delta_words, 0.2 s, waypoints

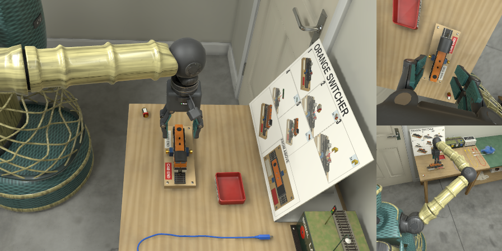R 32 771 684, -1 100 0, -100 -1 -5, 67. Camera 1715, 5 74 67, 100 -7 0

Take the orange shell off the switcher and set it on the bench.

R down 14 close 26
